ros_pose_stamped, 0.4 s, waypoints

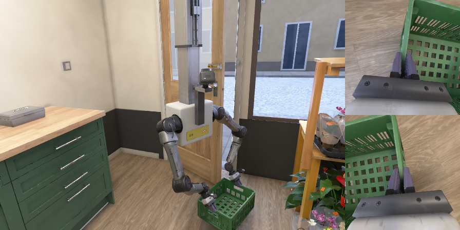R 234 24 215, 63 11 -77, 18 -98 0, 10. L 162 407 217, 63 12 -77, 18 -98 0, 10. Base. Camera 1128 -937 1364, -78 55 -30, 58 81 -4
right_pose: {position: {x: 0.2339, y: 0.0237, z: 0.2148}, orientation: {x: -0.936, y: -0.085, z: -0.339, w: 0.030}}
right_gripper: {position: 0.0100}
left_pose: {position: {x: 0.1624, y: 0.4071, z: 0.2166}, orientation: {x: -0.937, y: -0.084, z: -0.338, w: 0.032}}
left_gripper: {position: 0.0100}
base: {forward: 0.0000, left: 0.0000, turn_left: 0.000}

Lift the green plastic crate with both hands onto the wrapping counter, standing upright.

right_pose: {position: {x: 0.2875, y: 0.0839, z: 0.3404}, orientation: {x: -0.931, y: -0.124, z: -0.342, w: 0.044}}
right_gripper: {position: 0.0000}
left_pose: {position: {x: 0.1811, y: 0.4568, z: 0.3421}, orientation: {x: -0.930, y: -0.128, z: -0.340, w: 0.048}}
left_gripper: {position: 0.0000}
